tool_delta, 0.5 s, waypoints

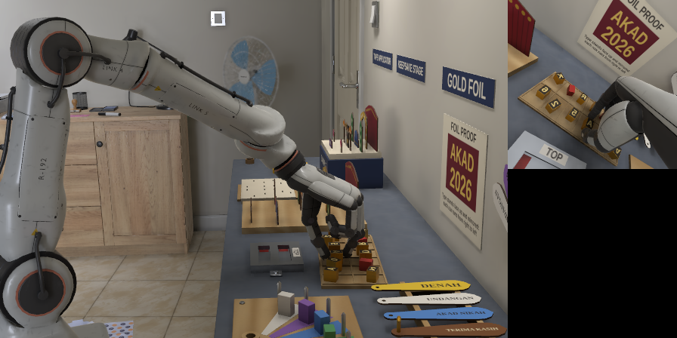R 152 461 1198, 5 100 1, 100 -5 0, 9, tips 22 45 176, 22 89 178, 9 62 106, -14 57 94, -30 56 85. Base. Camera 1298, -1 23 97, 100 3 0

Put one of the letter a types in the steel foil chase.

R500500500500500500491t502523493i503477492m500499495r500500496l501500496 B500500500
